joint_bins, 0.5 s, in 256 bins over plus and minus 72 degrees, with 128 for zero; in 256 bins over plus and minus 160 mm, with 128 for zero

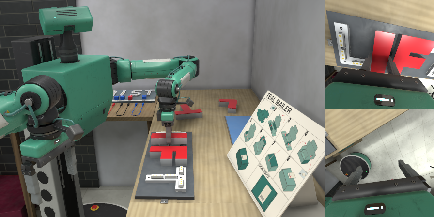R joints -27 88 53 109 97 -115 19, 405 -563 222, 0 0 -100, 0 -100 0, 110. L joints 90 29 -91 119 89 -89 107, 451 56 63, 0 0 -100, 29 -96 0, 43. Torso joints 517. Base. Camera 862 -1034 606, -35 87 -34, 93 35 -4

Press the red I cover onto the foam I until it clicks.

128 128 128 128 128 128 128 255 125 128 126 128 124 130 128 76 128 128 128 128
